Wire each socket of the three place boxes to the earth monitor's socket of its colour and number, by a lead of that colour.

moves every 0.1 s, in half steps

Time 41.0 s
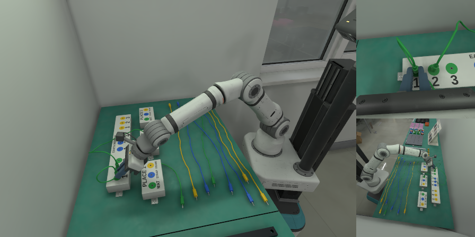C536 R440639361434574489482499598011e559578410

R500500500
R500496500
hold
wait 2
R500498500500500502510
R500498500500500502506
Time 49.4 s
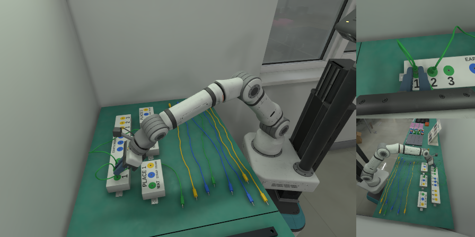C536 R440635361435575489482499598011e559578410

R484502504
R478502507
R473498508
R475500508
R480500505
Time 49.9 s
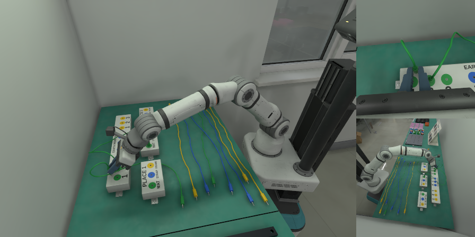C536 R434635363435575489482499598011e555582410

R489498503
R498498500
R513498497
R527496492
R531494491
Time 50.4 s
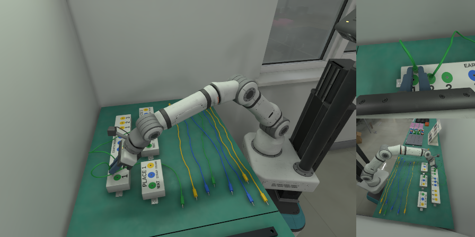C536 R436634362435575489482499598011e556581410

R529496493
R520500495
R513500497
hold
hold
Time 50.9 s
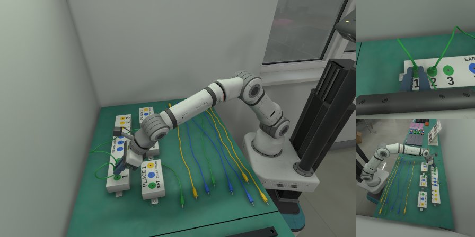C536 R440634361435575489482499598011e560578410

hold
hold
R500508500
R500518500
R500524500
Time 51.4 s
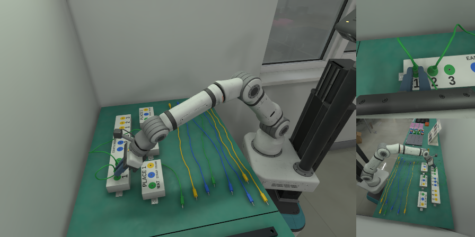C536 R440636361435575489482499598011e559578410

R500526500
R500534500
R500534500
R500534500
hold
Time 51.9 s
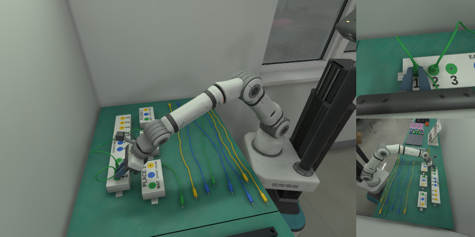C536 R440639361433573488482500598011e559578410

R500516500
R500506500
R500500500
R500496500
hold
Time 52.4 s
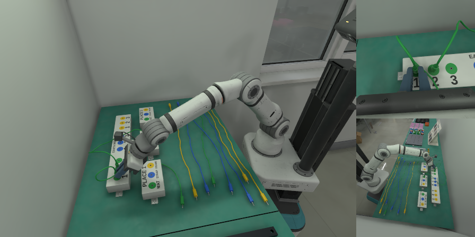C536 R440639361435575489482499598011e559579410

hold
R500496500500500500510
R500496500500500500509
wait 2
R500500500
hold
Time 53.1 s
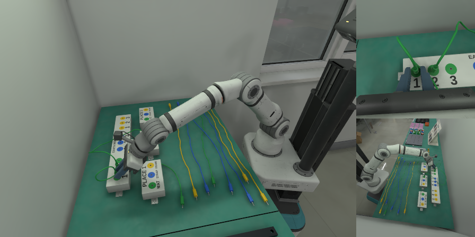C536 R440638361435575489482499598020e559579410

R504496501
R510490502
R520474503499502498500
R532458504495506495500
R538444505490512489500
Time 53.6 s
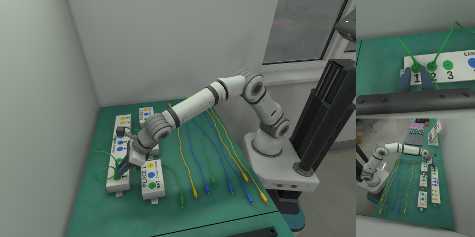C536 R444633362436576489484501599020e562575411

R538440505486518480500
R534440502484522475500
R532440502482524475500
R532438502481524477500
R533438500481522477500
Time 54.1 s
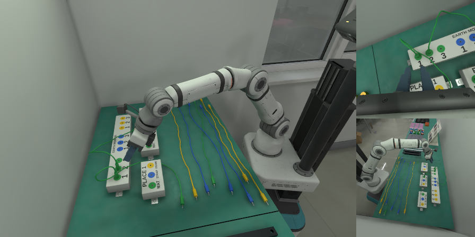C536 R454616363451586487506518598020e565573413

R536440495481522477500
R541448492482522475500
R549462484482522475500
R557478477481524477500
R563488470481524477500
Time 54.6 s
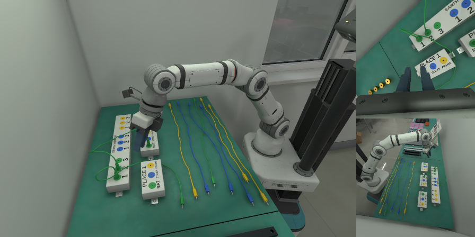C536 R467604359467592480532531589020e565572413

R564494469482522475500
R561502470482522475500
R561504470481522477500
R561508470481522477500
R559518469482524475500
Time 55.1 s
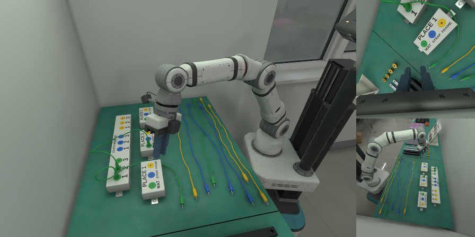C536 R484605351483593468558535574020e572567414

R554528472480524474500
R549536475479522476500
R540546481481522477500
R531556485482522475500
R523560489482522475500
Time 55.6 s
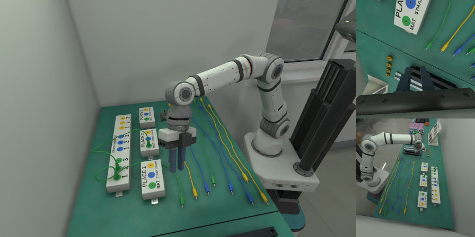C536 R496616344496589454579531552020e578563418

R518564492481522477500
R514564495481524477500
R507566496481524477500
R505566497481522477500
R502568499482522475500
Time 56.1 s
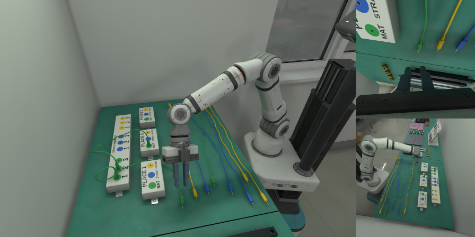C536 R499634342503579439594518529020e576564419

R502560500482522475500
R500550500483522477500
R500534502484520482500
R500522500489516485500
R500512500494508490500
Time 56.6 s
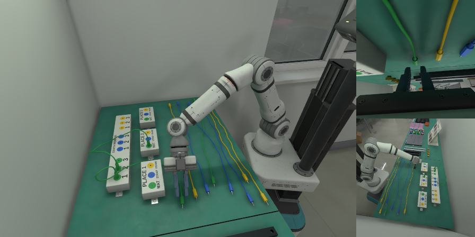C536 R499646342505568427600502509020e572566420

R500504500497502497500
hold
hold
hold
R500510498
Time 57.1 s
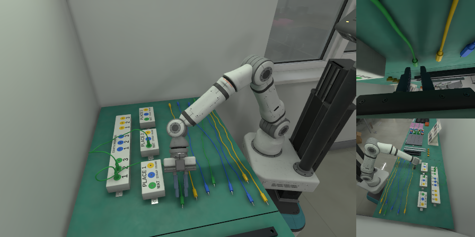C536 R499647342505567426600501508020e571566420

R502518499
R502520499
R500512498
R500508500
R500506500
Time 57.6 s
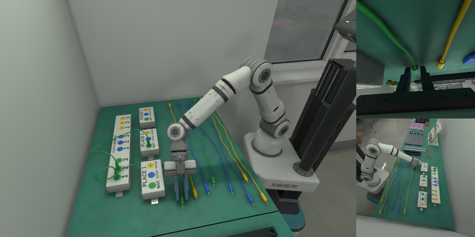C536 R499651342505567426600501508020e570567419

hold
hold
R500500502500500500480
hold
R500500500
hold
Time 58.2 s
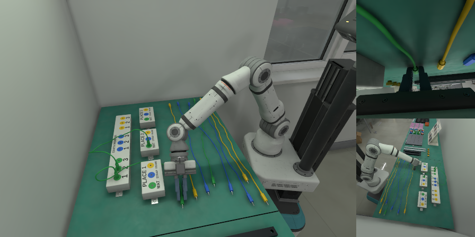C536 R499651342505567426600501508012e570568419

hold
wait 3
R500492500
R500482500
R498466501503496505500
R496450501508490510500
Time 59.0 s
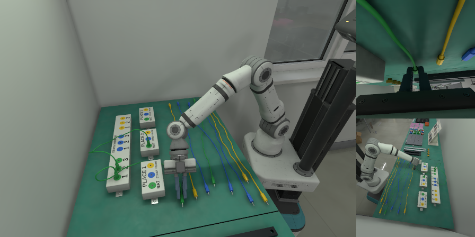C536 R499647342505567426600502509012e571567420

R494442500513484516500
R492442500517480521500
R489442501519478523500
R487442501519478523500
R487444503519476523500
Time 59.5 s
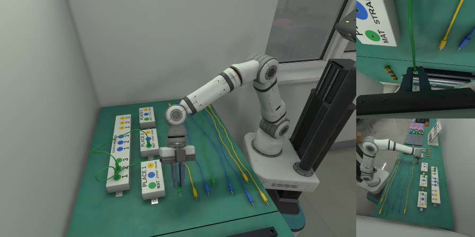C536 R497632342504579439594518528012e575565419

R485444502518476525500
R485444502516478525500
R485446502517478523500
R482448506519478523500
R478448507519476523500
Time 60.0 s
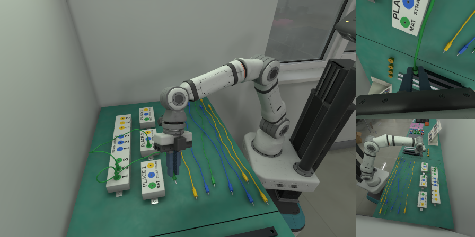C536 R492617344496588454580531552012e575565416

R475450510519476523500
R470456513518478525500
R467462515518478525500
R465468518518478525500
R460482519519478523500
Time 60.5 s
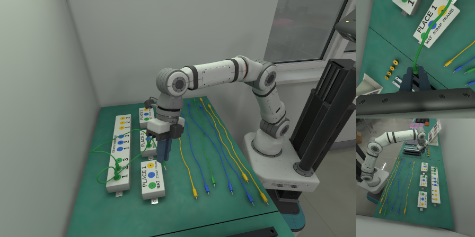C536 R484605348484593468559536573012e571568413

R460494521519478523500
R462508521518478525500
R467520518518476525500
R474530514520476526500
R479538509521478524500
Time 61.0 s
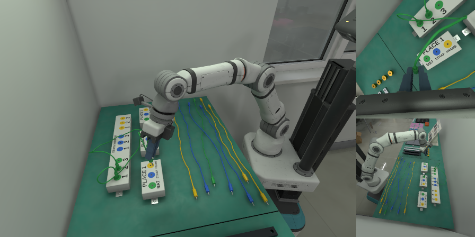C536 R474609353468592479533531589012e571569412

R488540505519478523500
R493544502518478525500
R498546500518478525500
R500548498518478525500
R503550497519478523500
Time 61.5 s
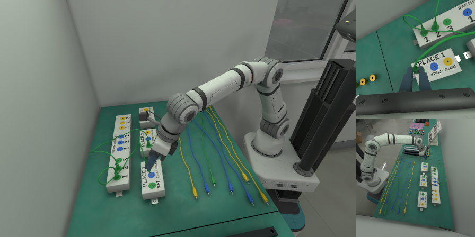C536 R472621353450586487507519598012e577565413

R505548495519476523500
R505540495519476523500
R505532497517478523500
R505520497512484517500
R505512497509490513500
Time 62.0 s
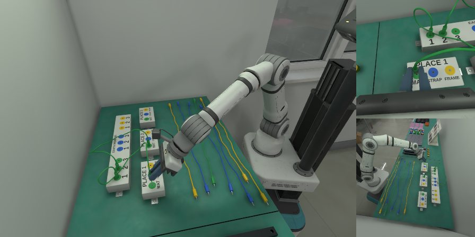C536 R473631352436576489485502599012e582563413

R502506499505494505500
hold
R500500502500500500500
hold
hold
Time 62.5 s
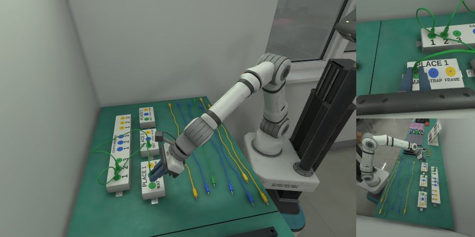C536 R473632352434574489482499598012e582563413

R500508500
R500516500
R500522502
R502524500
R502526500
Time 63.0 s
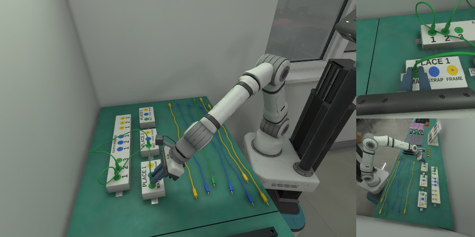C536 R473636352434574489482499598012e581564412

R502526500
R500526500
R500528500
R500524500
R502520500
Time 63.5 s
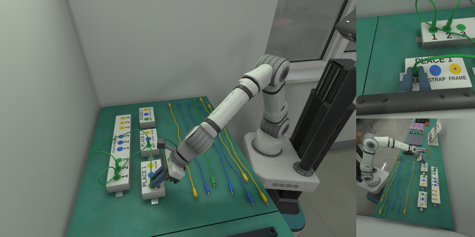C536 R473639352433573488482499598012e581564411

R500514500
R500506500
R500500500
R502496500
hold
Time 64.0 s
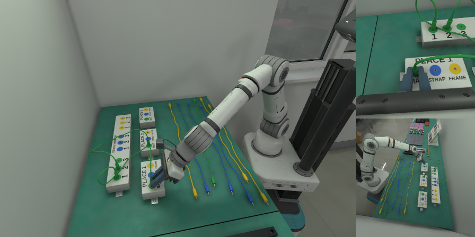C536 R473639352434574489482499598012e581564411

hold
R502496500500500500510
R502496500500500500508
hold
hold
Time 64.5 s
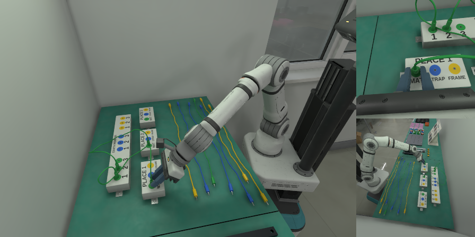C536 R473639352434574489482499598020e581564412

R504494501
R514482503
R530458505502498499500
R547428510507496496500
R553408518513490491500
